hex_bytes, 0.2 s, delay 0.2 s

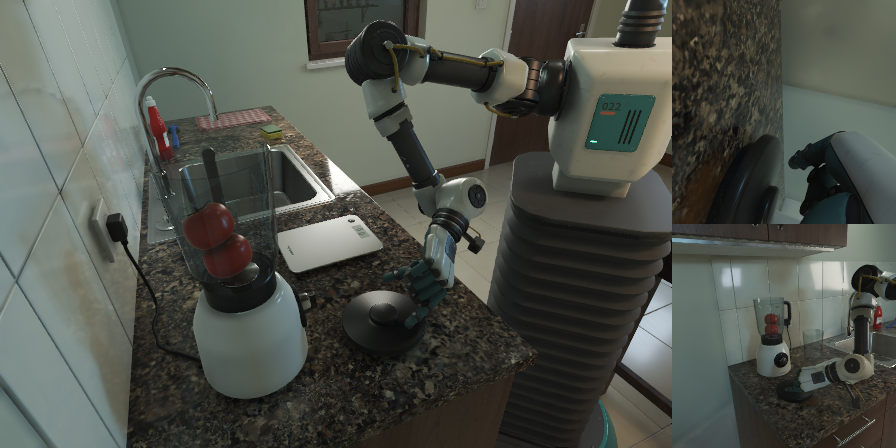R 86 468 512, -82 54 -16, 19 0 -98, 72, tips 15 -12 123, 16 105 124, 6 43 74, -10 40 66, -22 39 60. Camera 518, -3 52 85, 100 5 0

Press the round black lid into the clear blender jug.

7E58268487E27EC7F25DB8018338088007C3808800800800800800800800800800
